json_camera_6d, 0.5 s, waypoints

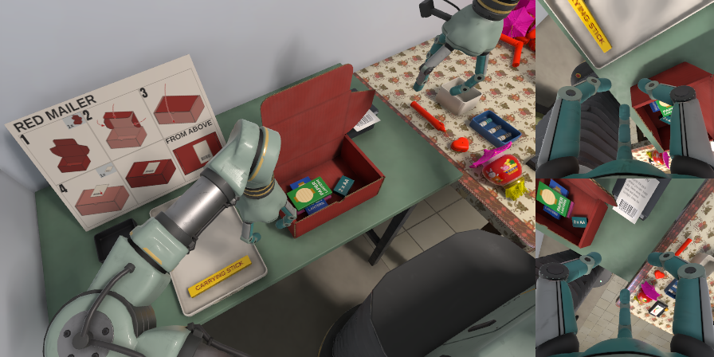R 347 -206 646, -13 49 86, 87 -37 34, 74, tips 0 -45 146, 38 23 146, -38 23 146. L -6 92 637, 8 54 83, -47 -72 51, 45, tips 0 30 146, 26 -15 147, -26 -15 146. Base. Camera 707, -8 -55 -83
{"right": {"position": [0.347, -0.206, 0.646], "rotation": [-0.481, -0.790, 0.379, 0.867, -0.366, 0.337], "gripper": 0.074, "thumb": [0.000, -0.045, 0.146], "index": [0.038, 0.023, 0.146], "middle": [-0.038, 0.023, 0.146]}, "left": {"position": [-0.006, 0.092, 0.637], "rotation": [-0.879, 0.432, -0.201, -0.470, -0.719, 0.512], "gripper": 0.045, "thumb": [0.000, 0.030, 0.146], "index": [0.026, -0.015, 0.147], "middle": [-0.026, -0.015, 0.146]}, "base": [0.000, 0.000, 0.000]}

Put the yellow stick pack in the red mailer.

{"right": {"position": [0.347, -0.206, 0.646], "rotation": [-0.481, -0.790, 0.380, 0.868, -0.367, 0.336], "gripper": 0.074, "thumb": [0.000, -0.046, 0.146], "index": [0.037, 0.022, 0.146], "middle": [-0.039, 0.023, 0.146]}, "left": {"position": [-0.104, 0.184, 0.638], "rotation": [-0.870, 0.446, -0.211, -0.487, -0.711, 0.508], "gripper": 0.044, "thumb": [0.000, 0.031, 0.146], "index": [0.027, -0.015, 0.146], "middle": [-0.027, -0.015, 0.146]}, "base": [0.000, 0.000, 0.000]}
